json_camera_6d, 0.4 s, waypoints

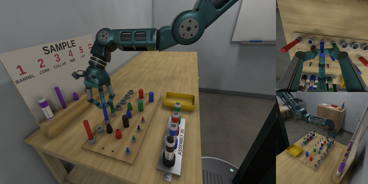R -142 47 536, 6 87 50, 69 -40 60, 12, tips 0 -14 153, 13 7 153, -12 7 153. Base. Camera 406, -6 -86 -50
{"arm": {"position": [-0.142, 0.047, 0.536], "rotation": [-0.717, -0.305, 0.626, 0.694, -0.395, 0.602], "gripper": 0.012, "thumb": [0.000, -0.014, 0.153], "index": [0.013, 0.007, 0.153], "middle": [-0.012, 0.007, 0.153]}, "base": [0.000, 0.000, 0.000]}

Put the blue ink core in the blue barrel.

{"arm": {"position": [-0.142, 0.010, 0.513], "rotation": [-0.717, -0.305, 0.626, 0.694, -0.395, 0.602], "gripper": 0.000, "thumb": [0.000, -0.003, 0.147], "index": [-0.001, 0.000, 0.145], "middle": [-0.001, 0.001, 0.146]}, "base": [0.000, 0.000, 0.000]}
